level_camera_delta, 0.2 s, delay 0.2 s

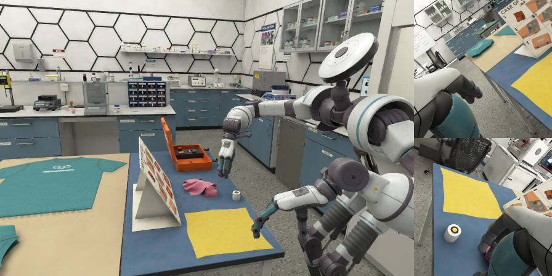R 116 547 1260, 0 100 0, -39 0 -92, 37, tips 21 29 153, 30 86 155, 6 86 154. L 226 475 667, -18 98 0, 98 18 4, 119, tips 22 14 152, 30 -130 154, 6 -130 154. Base. Camera 1445, 1 28 96, 100 -3 0

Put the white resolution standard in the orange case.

R530504417500471500501t500500500i500500500m500500500 L500500500500500500500
